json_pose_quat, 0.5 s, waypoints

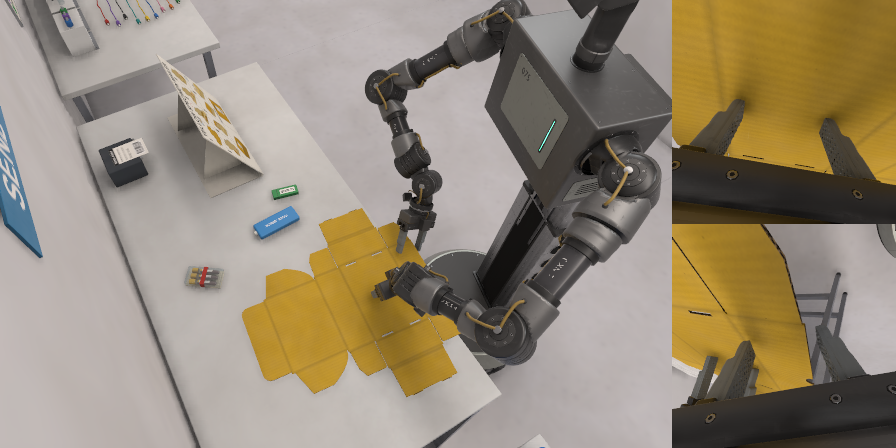R 364 13 10, 33 48 -81, -89 -15 -44, 65. L 467 130 18, 6 -37 -93, 99 17 0, 80. Base. Camera 765 678 1289, -14 -53 -84, -97 25 0
{"right": {"position": [0.364, 0.013, 0.010], "rotation": [0.304, -0.756, 0.579, 0.017], "gripper": 0.065}, "left": {"position": [0.467, 0.130, 0.018], "rotation": [0.146, 0.633, 0.750, -0.123], "gripper": 0.080}, "base": [0.000, 0.000, 0.000]}

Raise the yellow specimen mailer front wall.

{"right": {"position": [0.368, 0.012, 0.008], "rotation": [0.304, -0.756, 0.579, 0.018]}, "left": {"position": [0.467, 0.130, 0.008], "rotation": [0.144, 0.634, 0.750, -0.120]}}
